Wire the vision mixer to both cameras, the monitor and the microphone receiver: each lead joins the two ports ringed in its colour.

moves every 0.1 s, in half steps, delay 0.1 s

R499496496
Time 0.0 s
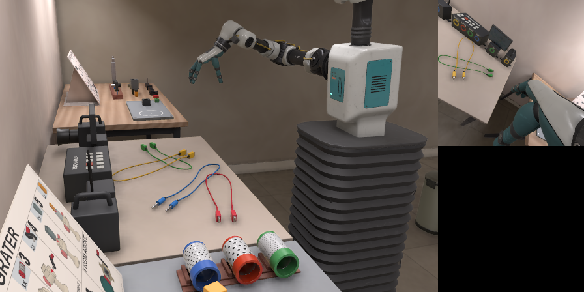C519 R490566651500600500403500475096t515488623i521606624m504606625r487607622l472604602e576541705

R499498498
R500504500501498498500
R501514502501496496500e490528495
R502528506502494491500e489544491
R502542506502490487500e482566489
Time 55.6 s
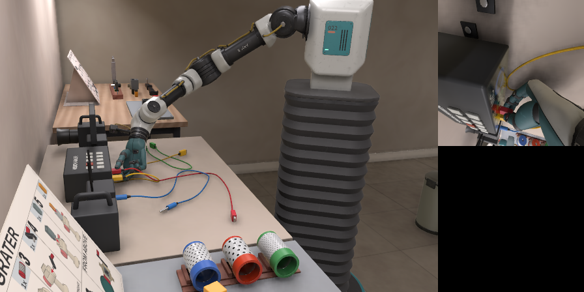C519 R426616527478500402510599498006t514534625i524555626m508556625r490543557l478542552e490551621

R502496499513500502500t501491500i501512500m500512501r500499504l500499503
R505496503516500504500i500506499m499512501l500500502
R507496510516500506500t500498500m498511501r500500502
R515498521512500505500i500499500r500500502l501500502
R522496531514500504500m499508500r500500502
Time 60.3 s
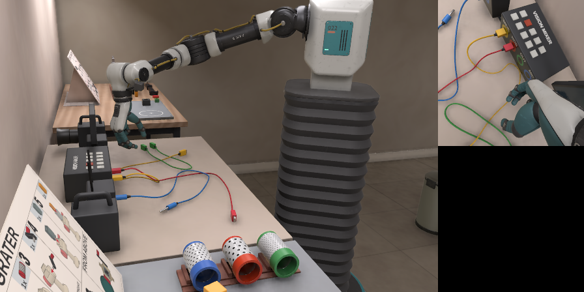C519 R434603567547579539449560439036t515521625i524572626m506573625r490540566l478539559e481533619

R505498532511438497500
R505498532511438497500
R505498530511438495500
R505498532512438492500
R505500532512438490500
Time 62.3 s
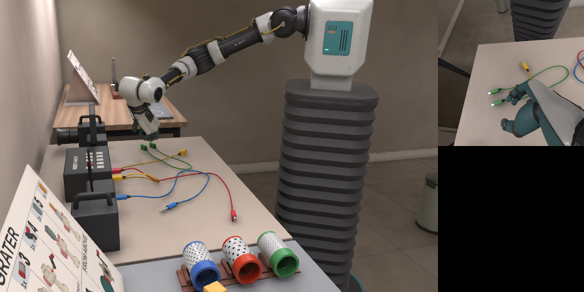C519 R433606596454571553587549510036t515521625i524572626m506573625r490540566l478539559e485541621

R514502525507450462500
R514504525507452462500
R515508523506454463500
R513512521504458465500
R511516517503464470500
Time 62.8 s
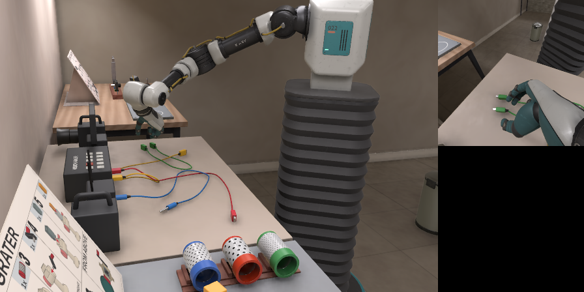C519 R436609601459583538585520549036t515521625i524572626m506573625r490540566l478539559e485541624

R510516512504474478500
R508512506502484487500
R507506502
hold
hold
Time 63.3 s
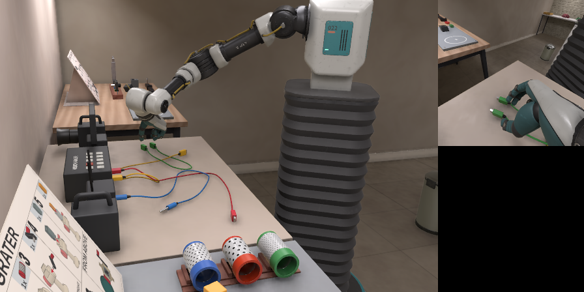C519 R437613603466588532575505565036t515521625i524572626m506573625r490540566l478539559e488546624

hold
R502490501501492502500
R503486503501482502500
R506488507501470502500
R507494508500462500500
R506500507500466500500
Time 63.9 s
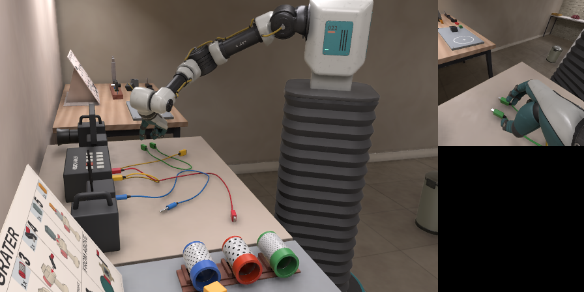C519 R437612604462588529568505573036t515521625i524572626m506573625r490540566l478539559e486541627

R505504503500476500500
R504502501
hold
hold
R485500513
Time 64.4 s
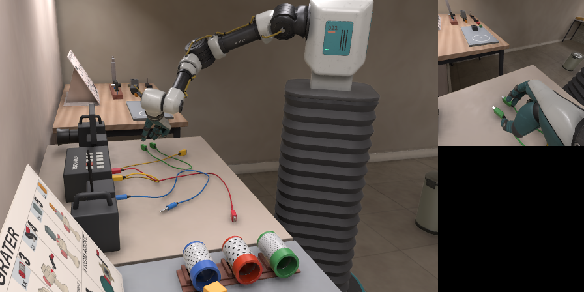C519 R438613605457588522554505584036t515521625i524572626m506573625r490540566l478539559e485536631

R464506527
R447512539
R443518538
R461528529
R485534513500498500500
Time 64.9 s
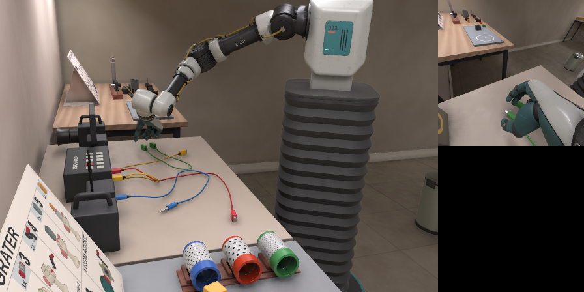C519 R428616611458588522554505584036t515521625i524572626m506573625r490540566l478539559e487541630

R505528496
R513516488
R519506480
R522500477
R525496474
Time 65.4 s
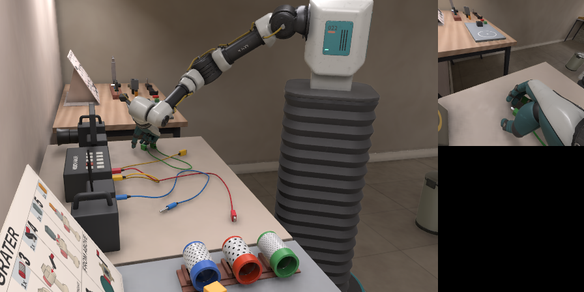C519 R428622611458588521553505584036t515521625i524572626m506573625r490540566l478539559e491550626

R525496472
R522496475
R519496480
R511496488
hold
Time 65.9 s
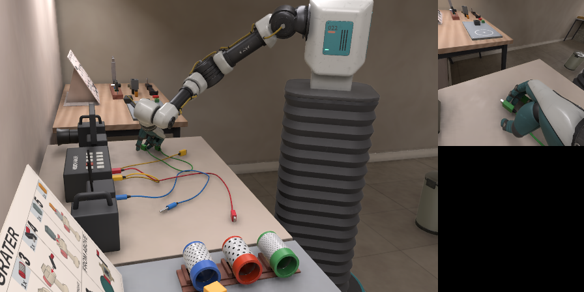C519 R433622605458588521553505584036t515521625i524573626m507573625r490540566l478539559e493553625

hold
hold
R502496501t500507500i500494500m500495500
R503496503
R504498507t500507500i500494500m500495500
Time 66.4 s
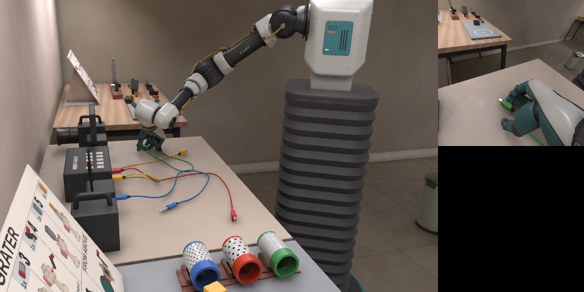C519 R433622604458588521553505584031t515525625i524570626m507571625r490540566l478539559e493554625

R505498509500498500500t500505500i500493500m500495500
R505498511t500505500i500494500m500495500
R505498511t500505499i500493499m500495500
R505498509t500505499i500493499m500495500
R504498505t500504500i500494500m500496501
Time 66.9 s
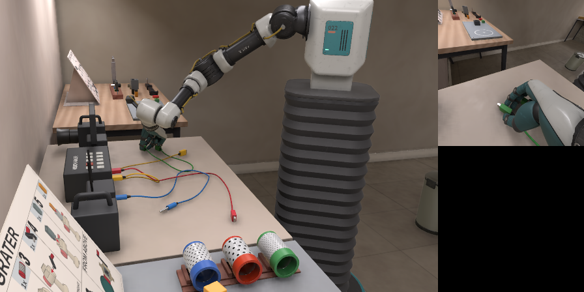C519 R434623607458588521553505585013t515533624i524560625m506562625r490540566l478539559e493552627

R503496503t500499500i499500500m500496500
Rm500496500
Rm500495500
Rt501502500i500498500m499500500
Rt501510498i500495499m500499499r500500499l501500499
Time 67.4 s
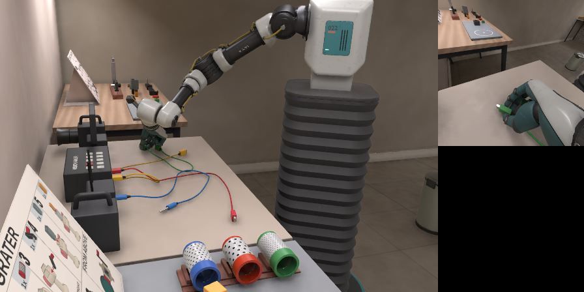C519 R434623607458588521553505585011t515532624i523559625m507556625r490540566l478539559e492551628

Rt501516495i499492497m500496497r500500497l501500497
Rt501515495m500495497
Rt501511497i499495498m499495498r500500497l501500497
Rt501510497r500500497l501500498
Ri499494498l500500498
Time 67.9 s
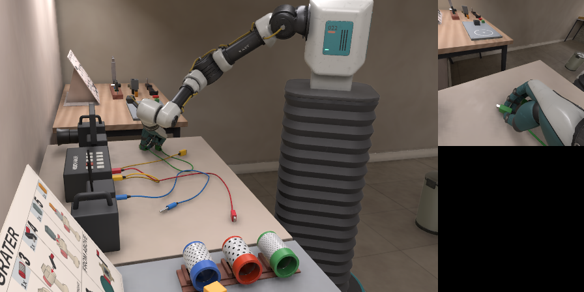C519 R434623607458588521553505585007t515535624i524557625m506557625r490540562l479539556e492551628

Rr500500497l500500498
hold
Rr500501497l500501498
R504492499
R505484496
R508472491497506505500r499501499l500501499
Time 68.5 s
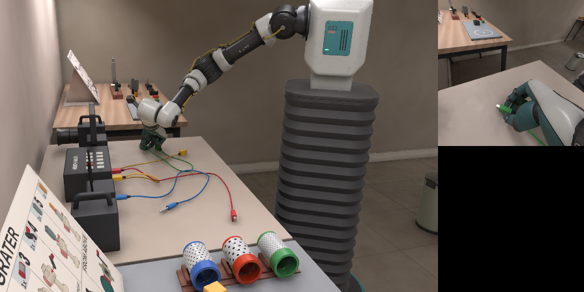C519 R434622607458588521553505585007t515535624i524557625m506557625r490541558l479540553e492550629

R514460483496512507500
R525454474494520514500
R537456462491528519500r500501499l500501499
R544464451487534525500t501511496
R548468444483540528500t501513496i498493498m500494497r500501499
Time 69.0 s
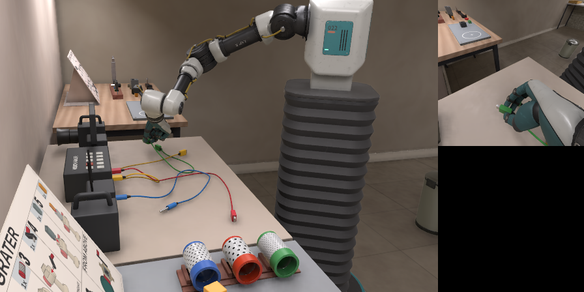C519 R439614601451584523564516575007t515535624i524557625m506557625r490542557l478542551e487540630

R551472441482544530500t502515495i498492497m500493496r500501499
R554474436482548530500m500492496
R554476436482548530500t501513496i499493498m500494498
R554476436483546532500t501511497i499494498m499495498
R546476444486540529500t501510497i499495498m499495498
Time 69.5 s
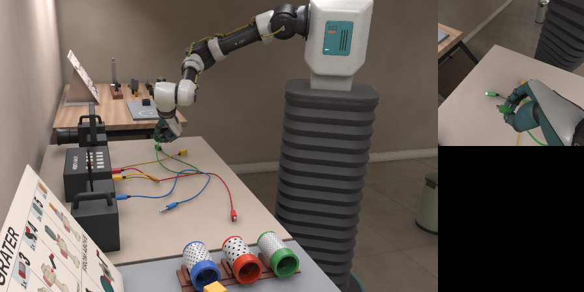C519 R451607587441574532579544543007t514535624i524557625m507557625r490543556l478542551e485538628

R535482458489530520500
R522488475493520512500
hold
R503496497499502502500
hold
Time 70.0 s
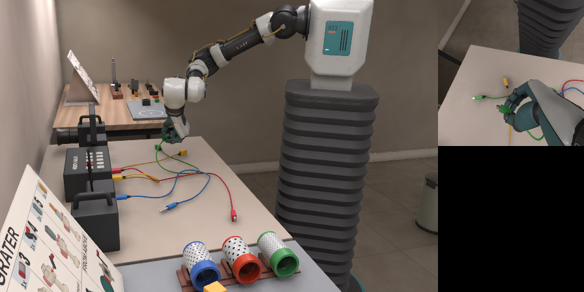C519 R457604579438569539579557524007t514535624i524557625m506557625r490543556l478542551e488545626

hold
hold
hold
R500498500
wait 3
B499498497
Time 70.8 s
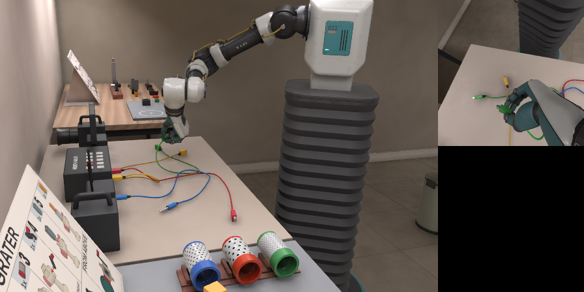C519 R457605579438569538579557524007t514535624i524557625m506557625r490543556l478542551e488545626

B496492487
B492483475
B488475464
B486471458
B486471457
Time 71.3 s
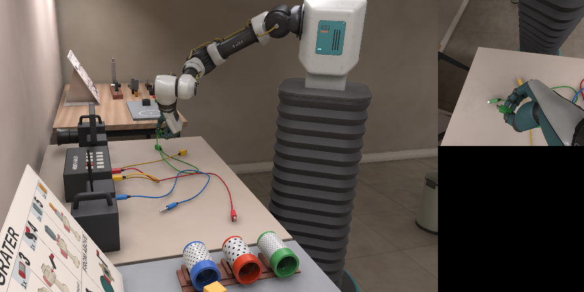C519 R449605596442569544580557518007t514535624i523557625m506557625r490543556l478542551e485545638

B488475463
B491482473
B495491486
hold
hold
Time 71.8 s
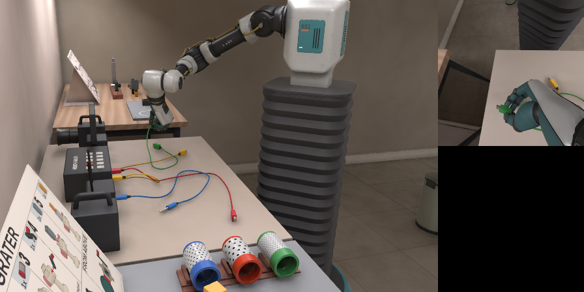C519 R441605620446569549582557510007t514535624i523557625m506557625r490543556l478542551e480545660

hold
hold
hold
hold
hold
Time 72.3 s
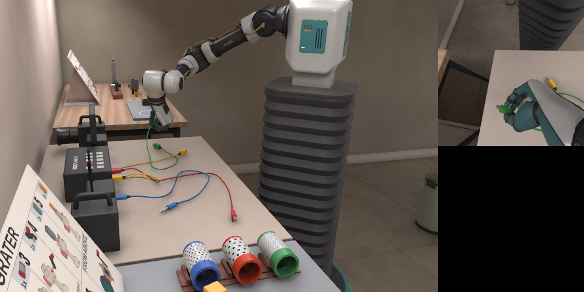C519 R441605619446569549582557510007t514535624i523557625m506557625r490543556l478542551e480545659

hold
R502496491499508502500
R500494485496520507500
R496494474491536513500
R494492466486548517500
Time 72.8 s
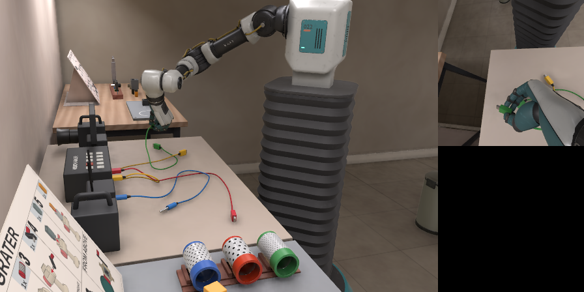C519 R441604618448568552580560502007t514535624i523557625m506557625r490543556l478542551e481546658

R494490460485554519500
R494490460485556519500
R494492460486558517500
R493492462486558515500m500494497
R493492462485558513500
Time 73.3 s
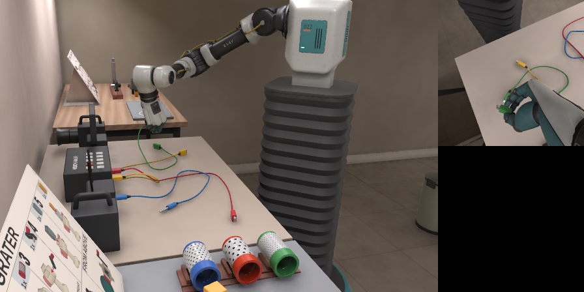C519 R440603609467569564561568460007t514535624i523557625m506557625r490543556l478542551e480548653

R493492464487558512500
R493494464486558510500
R493496464488558508500
R492494465488558508500
R493496464487560506500
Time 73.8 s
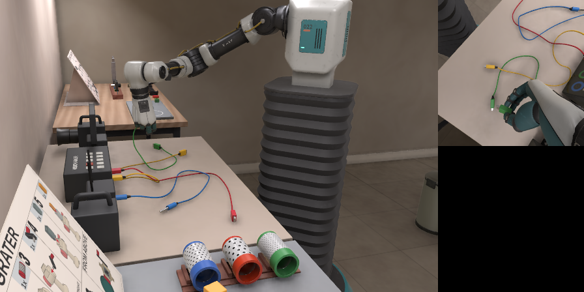C519 R439602600494574567527566429007t514535624i523557625m506557625r490543556l478542551e478547649

R492494467487560504500
R492496467486560502500
R493496469487558500500
R493498469487558498500
R493498469489560497500
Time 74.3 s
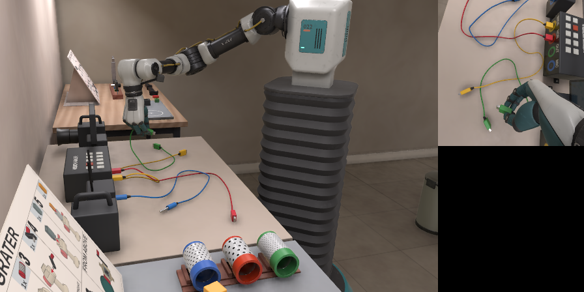C519 R438602591524581554487557419007t514535624i523557625m506557625r490543556l478542551e476546648

R493498471488562495500
R493498471488560493500
R493498471487560491500
R493500471486560489500
R496500472486560489500
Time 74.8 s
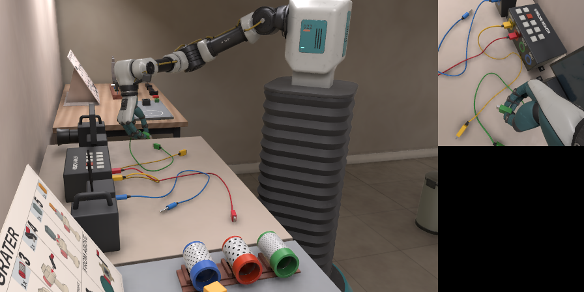C519 R436603583550583525450552430007t514535624i523557625m506557625r490543556l478542551e475543650

R496502472486558488500
R496502472487558485500
R498504471487558483500
R498504471486558481500
R498504473486558481500
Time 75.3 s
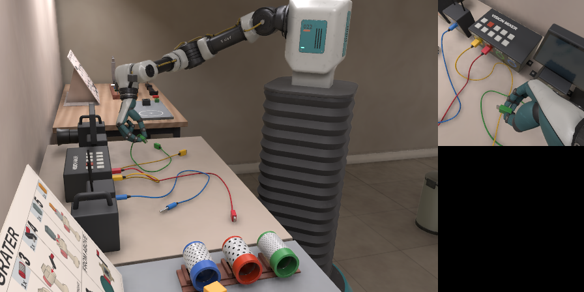C519 R435604574564576487428553456007t514535624i523557625m506557625r490543556l478542551e475540653

R498504473485558479500
R500506473485556477500
R500508471484556475500
R500508471484554475500
R502508470484554474500
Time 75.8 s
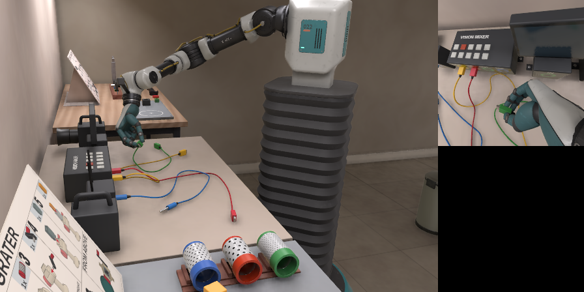C519 R434606566561559447425564485007t514535624i523557625m506557625r490543556l478542551e476541656

R502508470483554472500
R502510470483554470500
R503510470483552470500
R503510468483550470500
R503510468482550468500
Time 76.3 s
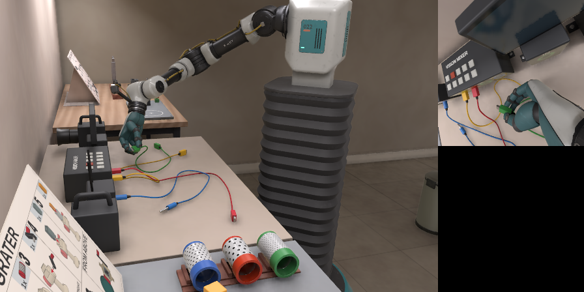C519 R434608557541536416441581506007t514535624i523557625m506557625r490543556l478542551e480547656

R504512465480550466500
R504512465479550465500
R504512465479546465500
R503514468481544464500
R503514468481542464500
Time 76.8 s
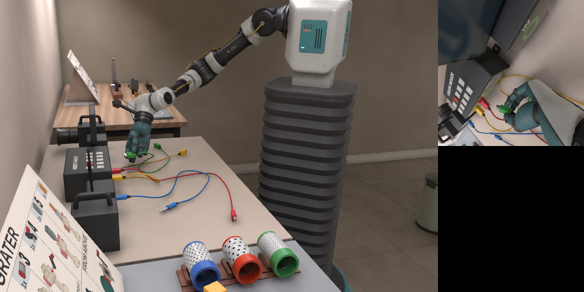C519 R433611548511512401471595509007t514535624i523557625m506557625r490543556l478542551e487557654

R499514469482538468500
R493514471484532474500
R487514477488524481500
R482512482492516488500
R484508488
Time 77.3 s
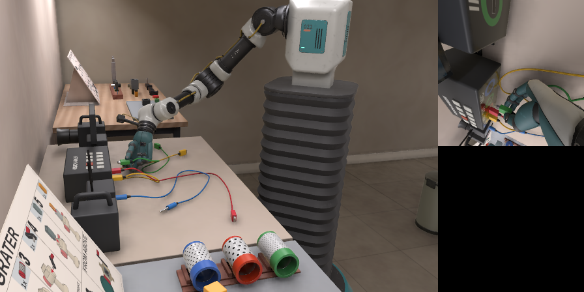C519 R430614542485500401496600500007t514535624i523557625m506557625r490543556l478542551e493566646

R488504493499502498500
R495502497
hold
Rt501512496i499494498m500494497
Rt501514495i499493498m499493496
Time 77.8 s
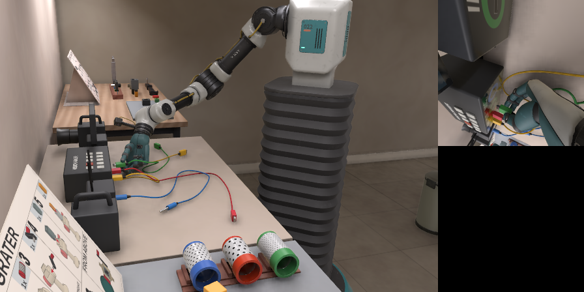C519 R427616540483499401498600500007t514534624i523557625m506556625r490543556l478542551e493568642

Rt502516495
R500498500
R498500501501502502500i498493497m500493496
R494500500501502504500
R491500498
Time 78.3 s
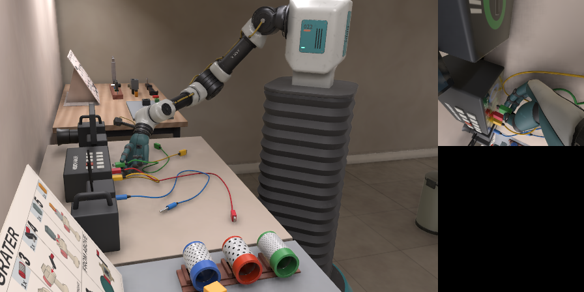C519 R427616540482500402497600500007t515534624i523557625m506556624r490543556l478542551e493568642

R489500499499500504500
R491500498
R491500498
R493500496
R493498496
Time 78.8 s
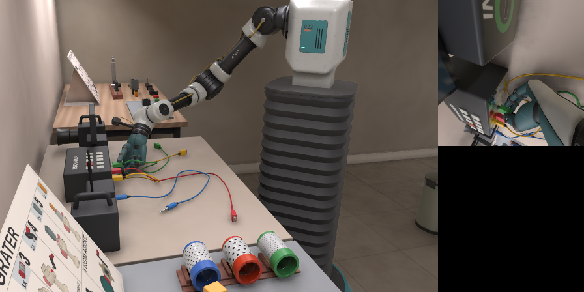C519 R425616540482499402495600500007t514534624i523556625m507555624r490543556l478542551e493568640

hold
hold
R492498494498500501500t503524490i499490496m499490495
R487500491496500501500t504529487i498487495m499488493
R482498489
R480496487496500501500t504529487
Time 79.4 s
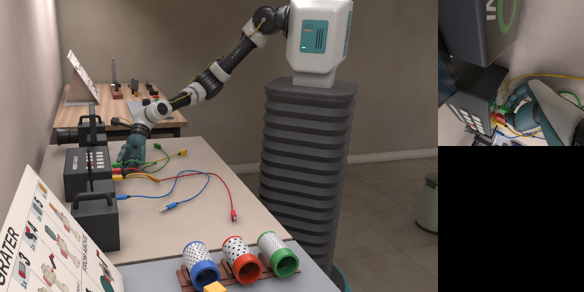C519 R424616540482499402496600499006t514535624i523556625m507555624r490543556l478542551e492567639

R482496489
R480494487
R480494487
hold
hold
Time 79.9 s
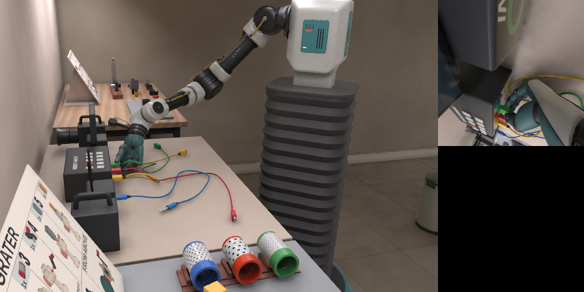C519 R423616539483499402497600499005t513535624i522556625m507555624r490543556l478542551e491567636

R489496491497502505500
R496496495
R502498499
R507500502
hold
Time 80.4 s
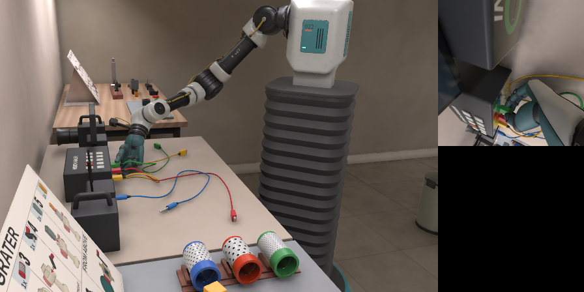C519 R423616539482498402496600499006t513535624i522556625m508555624r490543556l478542551e492567638

R506500500
hold
hold
hold
R502500501t501515495i499493497m498494497
R502500499502500501500t499500500i500499500m500499500
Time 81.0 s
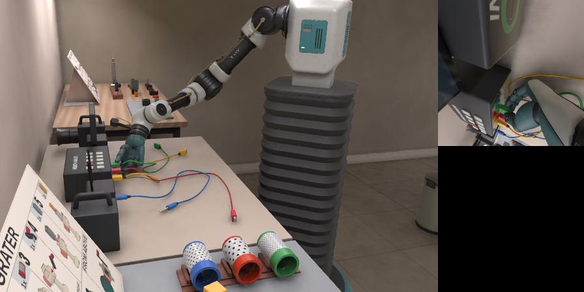C519 R423616539482497402495600498006t515535624i523556625m508555624r490543556l478542551e492567639

R500498500507500502500t500498500i500502500m500502500
R500496500509500503500t500496500i500504500m501504500
R500494500514500504500t500493500i500509500m501511500r500499502l500499501
R502494501516500504500t500493500i500510500m500513500r500497503l501498505
R507494508516500504500t501496500i501506500m500514500r500498506l500499503
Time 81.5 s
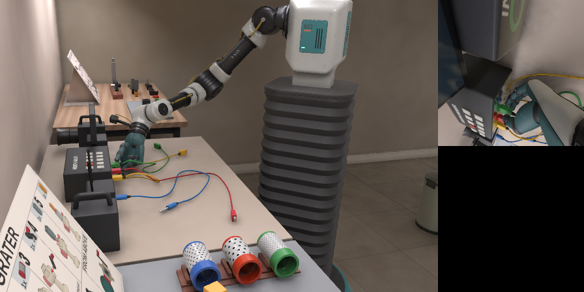C519 R423615539482504402493600506018t514528624i523563625m508560624r490542557l478541552e493568638

R513498517514500504500t501500500m499512501r500499504l501499505
R522498531514498504500m498510501l501499504
R531494541518496505500m498509502r500500502
R538482543519490507500m498507502r500500502l500499502
R542470535517482507500r500500502l500500502
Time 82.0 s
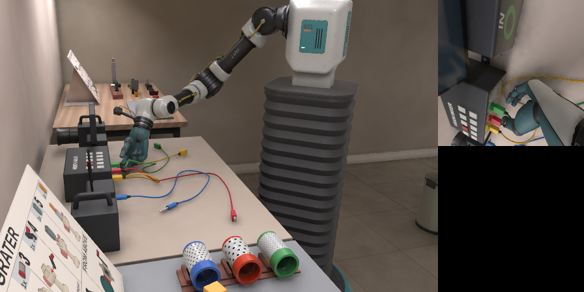C519 R427614545483517403489598519028t515527624i524567625m506572625r490540563l479539558e493567644

R536464523512480505500m500497500r500500502
R527470513509484502500m501494499r500500502
R516482506504490501500m501494499r500500502
R508492500m501496500
hold
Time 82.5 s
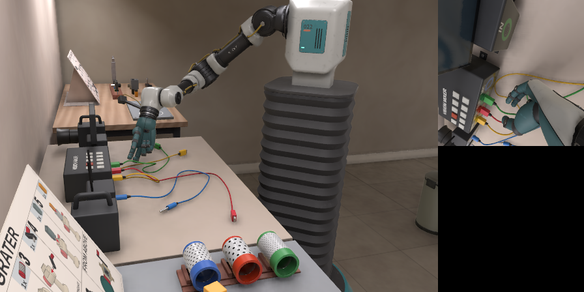C519 R434609550494525403483595525026t515527624i524567625m506568625r490540566l479539560e489559654

hold
hold
R503494503503492503500t500494500i500506500m500506500
R507492508507482508500
R511486516511466516500
R515484521515454521500
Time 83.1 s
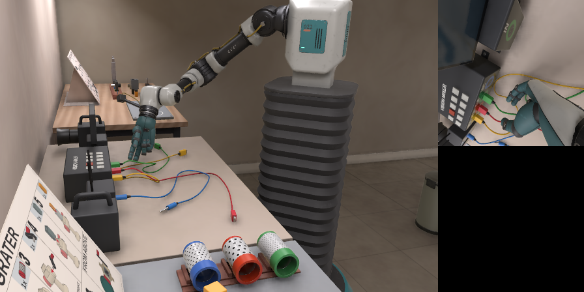C519 R434608551501527404478594526035t515522624i524572625m507572625r490540566l479539560e487557655

R516482525517446522500
R516484525517442522500
R515484523515442521500
R516486520512442519500
R516486520510440518500
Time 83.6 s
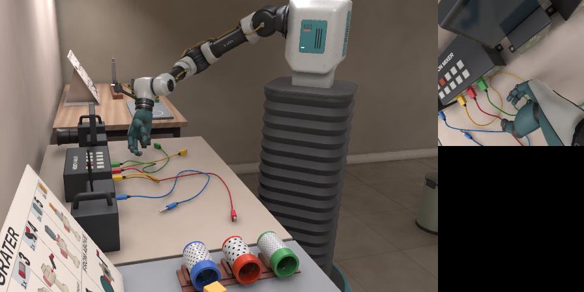C519 R439605557537542417450584521037t515521624i524573625m507573625r490540566l479539560e480546658

R516488520510440518500
R516490520507440517500
R518490518505438515500
R518492518500438513500
R520492517500440513500
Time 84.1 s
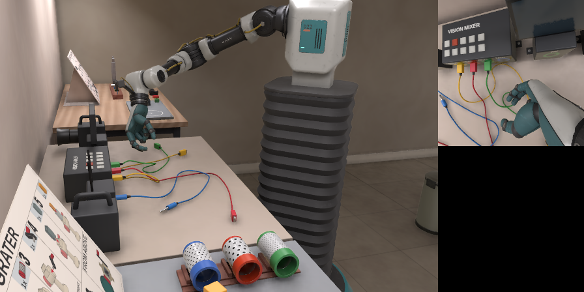C519 R444604563566554447434575495037t515521624i524573625m507573625r490540566l479539560e477541656

R520494517497440511500
R520494517495438512500
R520496517492438509500
R520496519490438509500
R520496519490440507500
